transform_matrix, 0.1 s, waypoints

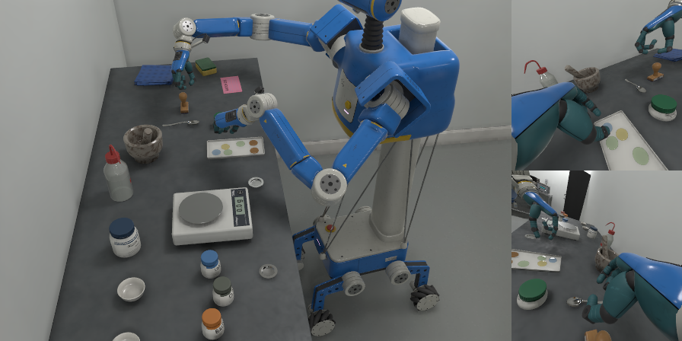R 640 -256 130, -17 34 -92, 68 72 14, 16, tips 17 25 106, 17 67 108, 7 44 74. L 557 7 104, -1 -46 -89, -98 16 -8, 14, tips 15 -27 124, 15 -67 125, 6 -44 74. Base. Camera 796 1480 1176, -17 -75 -64, -97 25 -3
right matrix: -0.716 0.677 -0.171 0.640 0.602 0.722 0.341 -0.256 0.354 0.141 -0.924 0.130; gripper: 0.016; thumb: 0.017 0.025 0.106; index: 0.017 0.067 0.108; middle: 0.007 0.044 0.074
left matrix: -0.181 -0.983 -0.006 0.557 -0.873 0.164 -0.459 0.007 0.452 -0.078 -0.888 0.104; gripper: 0.014; thumb: 0.015 -0.027 0.124; index: 0.015 -0.067 0.125; middle: 0.006 -0.044 0.074
base: 0.000 0.000 0.000

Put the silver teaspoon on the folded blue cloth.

right matrix: -0.810 0.567 -0.146 0.659 0.524 0.813 0.253 -0.244 0.262 0.129 -0.956 0.130; gripper: 0.010; thumb: 0.017 0.029 0.105; index: 0.018 0.062 0.106; middle: 0.007 0.044 0.072
left matrix: -0.181 -0.983 -0.007 0.556 -0.873 0.164 -0.459 0.007 0.453 -0.077 -0.888 0.104; index: 0.015 -0.068 0.125; middle: 0.007 -0.044 0.073
